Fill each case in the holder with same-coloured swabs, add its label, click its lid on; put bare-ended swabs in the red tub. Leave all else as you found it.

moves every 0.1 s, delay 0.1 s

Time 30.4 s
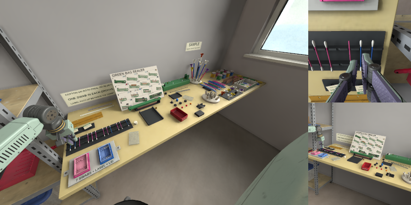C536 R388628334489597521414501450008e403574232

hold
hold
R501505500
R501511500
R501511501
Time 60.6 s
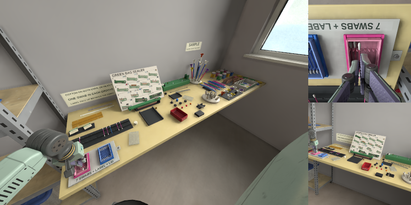C536 R414632308488597521413500450001e411575205

hold
hold
R500498500
R500494500
R500490501
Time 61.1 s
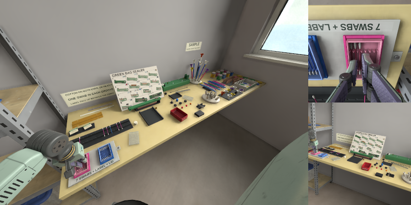C536 R414632308488597521413500450008e411575205

R500489505
R501491512
R504494525
R506497538
R506499546
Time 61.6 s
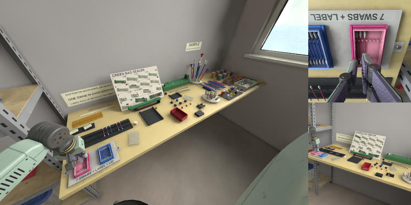C536 R415627314488597521413500450008e409572212

R507500549
R508500550
R507499549
R506499547
R506501543
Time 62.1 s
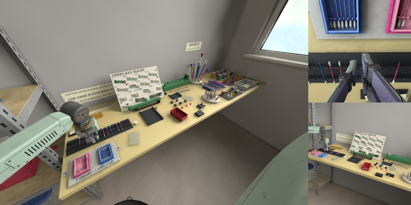C536 R419627340488597520414500450008e403569240

R505504530
R503505518
R501504508
hold
hold
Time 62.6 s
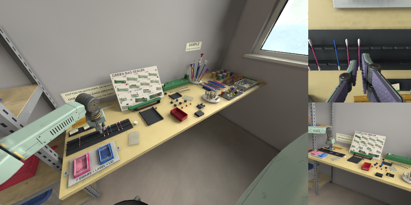C536 R421629354488597520413500450008e404570255

hold
hold
R500505500
R500511500e499508500
R500511500e499509500
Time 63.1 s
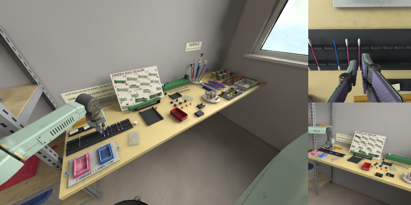C536 R421630354488597521413500450008e404570255

R500507500500500500492
R500503500
R500502500
R500502500
hold
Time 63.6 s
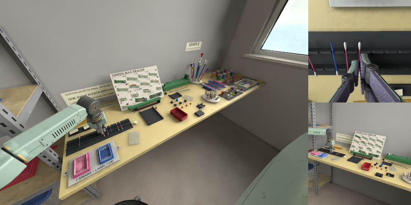C536 R421632354488597521413500450002e404572255

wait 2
R500501500
R500499500
R500492499
R500486495
R497485481
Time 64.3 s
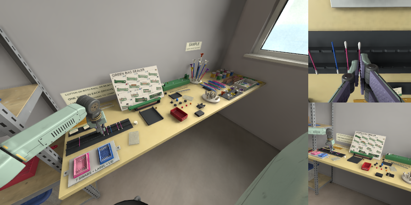C536 R421630354488597521414500450001e404572254

R494489466
R492495456
R491499451
R491501449
R491500449
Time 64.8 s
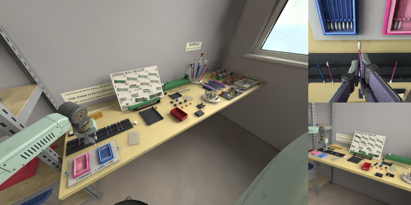C536 R417626333488597521413500450001e404569235

R491500450
R492501452
R494503462
R496505474
R497506486
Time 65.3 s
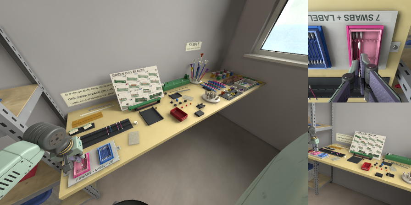C536 R413627309488597521413500450001e410571208

R498505496
hold
hold
hold
R500505500
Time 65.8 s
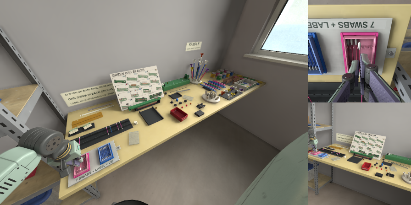C536 R413629307488597521413500450001e412573204

R499510500
R499509500
R500505500500500500510
R500502500500500500503
hold
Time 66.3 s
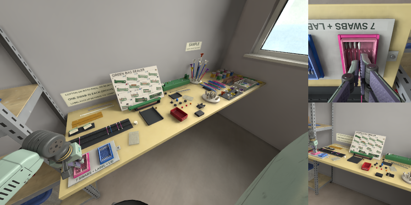C536 R412632307488597521414500450005e412574204

R500500500
R500499500e500503498
R500494500e500501499
R500489501
R502488506
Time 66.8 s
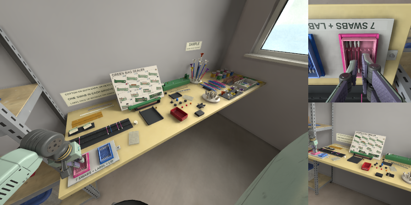C536 R412630307488597521413500450008e412574204

R504491514
R507494528
R510497541
R513500549
R514500552
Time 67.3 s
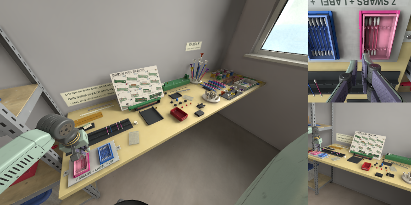C536 R416626321488597520413500450008e407570217

R514500553
R513499552
R513499551
R512501547
R509504534
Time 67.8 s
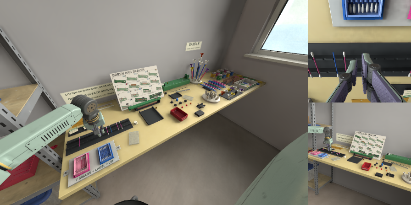C536 R423626349488597520413500450008e404568248

R505505520
R502504509
hold
hold
hold
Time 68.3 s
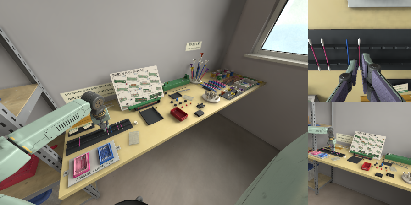C536 R426628357488597520414500450008e405569259

R500506500
R501511500
R501511500
R500507500500500500492
hold
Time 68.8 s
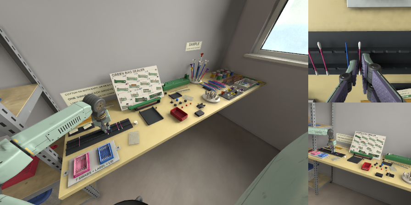C536 R426632357488597521413500450008e404570259

R500502500
R500502500
hold
hold
hold
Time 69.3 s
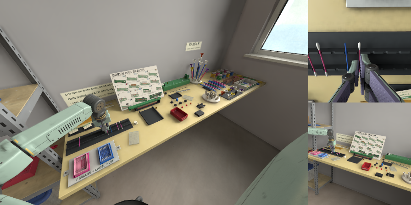C536 R426632357488597521413500450001e404571259

R500501500
R500498500
R500491499
R498485495
R494486478e497497477
R489490462
R486496453
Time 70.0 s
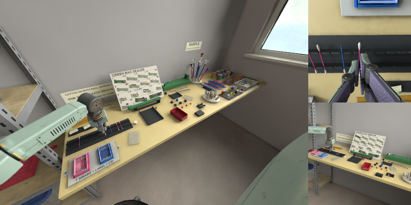C537 R424627350488597521414500450001e404569254

R485499449
R485500446
R485500447
R485501449
R486502450
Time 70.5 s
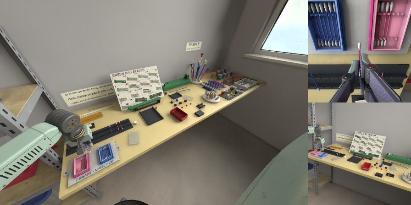C536 R416626323488597521413500450001e405570224

R488503458
R492504470
R495505484
R498505495
hold
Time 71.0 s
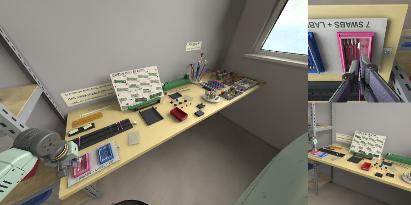C536 R411628306488597521413500450001e412573203

R500501500
hold
hold
R499505500
R499510500
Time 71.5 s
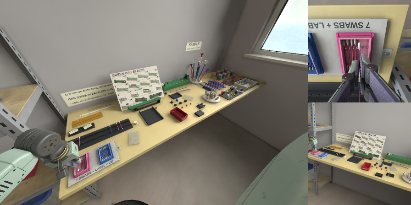C536 R411629306488597521413500450001e412573203

R500509500
R500505500500500500510
R500502500500500500503
R500500500
hold
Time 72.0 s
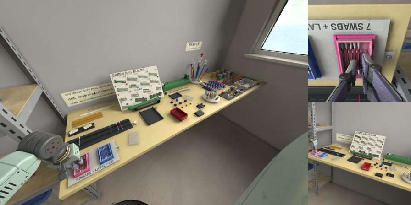C536 R411632306488597521414500450008e412575203

R500499500
R500494500
R500489501
R503488506
R507491513
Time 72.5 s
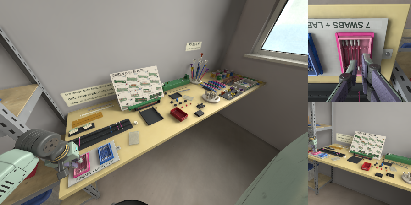C536 R411629306488597521414500450008e412573203

R513494527
R519497541
R523500548
R524500550e486499557
R524500550e491498558
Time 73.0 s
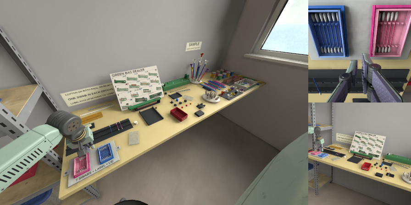C536 R420627325488597520413500450008e406569222

R525500550e496496559
R525499550
R525499551
R523500548
R521501545
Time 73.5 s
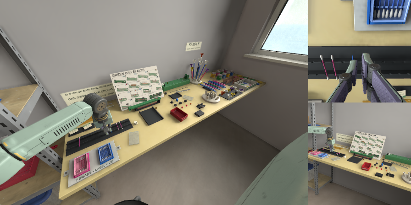C536 R434627353488597520414500450008e404568255

R515503533
R509505520
R504504509
hold
hold
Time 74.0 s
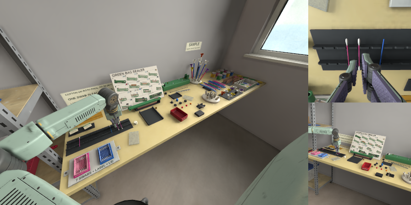C536 R440628366488597520414500450008e408568272

hold
hold
R500506500
R501511500
R501511500
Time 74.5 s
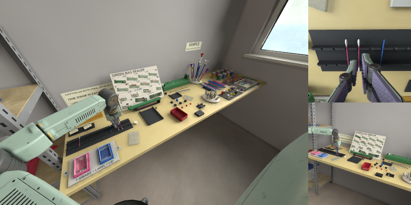C536 R440630366488597521413500450008e408569271

R500507500501500500492
R499503500
R499502500
hold
hold
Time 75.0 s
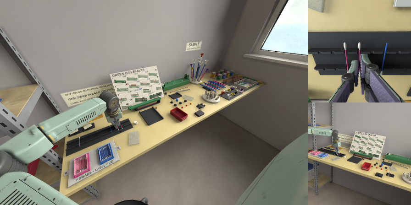C536 R440633366488597522413501450002e408570271

hold
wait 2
R500498500
R500491499
R497484495499500500500
R489485479498500500500
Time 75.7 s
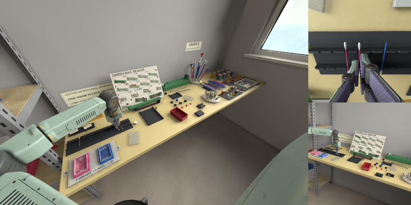C537 R440631365488597521413501450001e408569271

R481491463497500499500
R477496455497500498500
R475499451496500497500e492505451
R474501449495500497500
R474501449495500497500
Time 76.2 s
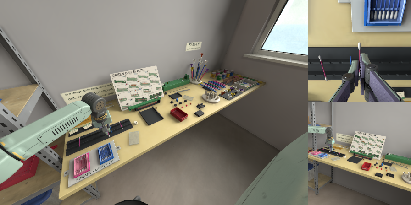C536 R430626346490598517413500450001e404568251

R474501450496500498500
R474501450496500498500
R475501450496500498500
R476501452496500498500
R479502460496500498500
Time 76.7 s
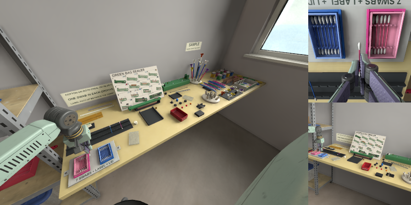C536 R416627319495599510413501450001e405570223

R485504472
R492506485498500500500
R497505495
R500503499499500500500
R500501500
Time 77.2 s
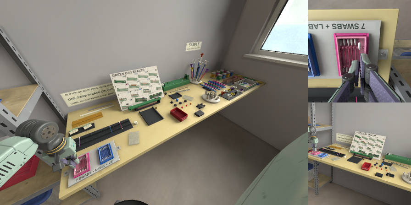C536 R409629306496600506413500450001e409571211

hold
hold
R500502500
R500505500500500500510
R500504500500500500503
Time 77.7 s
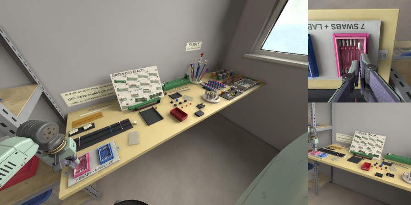C536 R409630305497600506413500450001e409571211

hold
R500500500
R500499500
R500496500
R500493501
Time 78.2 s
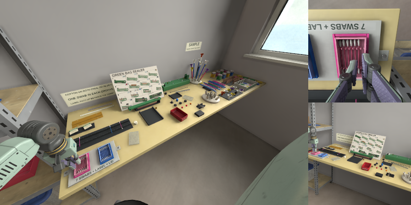C536 R409630306497600506413500450008e409572212

R503493506
R507495513501500501500
R514497525502500501500
R520498536503500501500
R524500542503500502500
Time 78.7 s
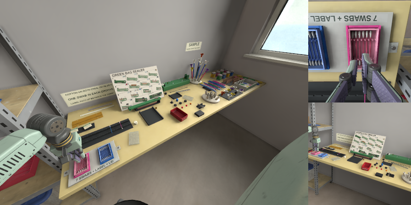C536 R413627313496600508413500450008e407570217

R525500545503500502500
R525500545503500502500
R526499546504500502500
R526500545504500502500
R526500545504500502500
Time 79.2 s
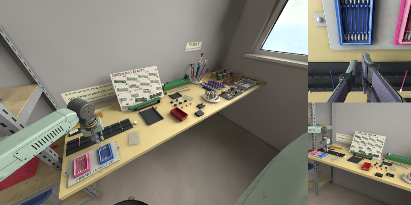C536 R427627338492599513413500450008e404568241

R525500545504500502500
R525499544504500502500
R524499541503500501500
R522500539503500501500
R515504528503500501500
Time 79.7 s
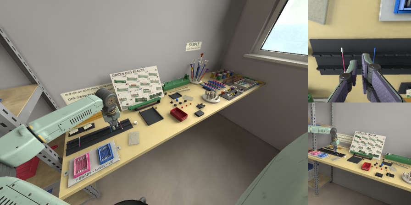C536 R441627362489598519414500450008e407566267

R509506517e504507515
R504504507
hold
hold
hold
